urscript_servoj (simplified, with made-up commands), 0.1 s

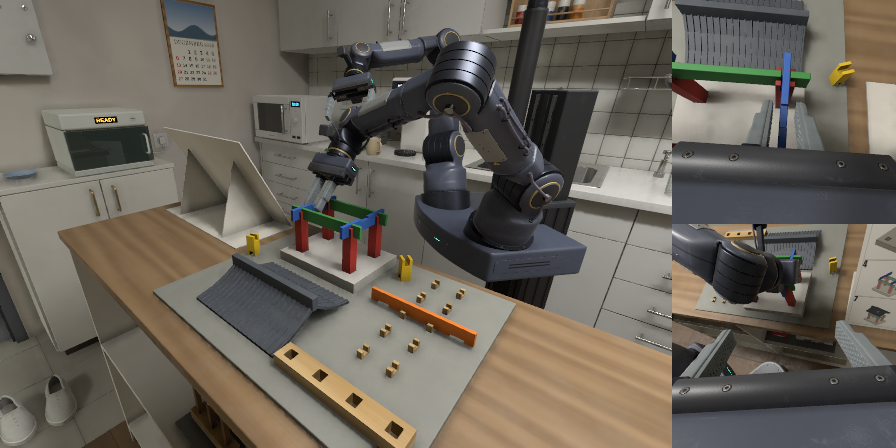R joints -33 -4 -25 105 25 59 123, 411 -109 1202, 29 70 -65, 83 -53 -19, 110. L joints 6 48 51 102 85 -89 115, 533 121 1015, 52 42 -74, 63 -78 0, 23. Torso joints 526. Base. Camera 610 846 1269, -16 -91 -38, -99 17 1
right: servoj([-0.5734, -0.0681, -0.4276, 1.8276, 0.4315, 1.0317, 2.1473])
right: rq_move(0)
left: servoj([0.1104, 0.8446, 0.8953, 1.7807, 1.4899, -1.5454, 2.0148])
left: rq_move(201)
set_torso([0.526])
set_base([0.000, 0.000, 0.0000])

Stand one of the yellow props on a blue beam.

left: servoj([0.1018, 0.8352, 0.9020, 1.7825, 1.5033, -1.5552, 2.0151])
set_base([0.000, 0.000, -0.0003])
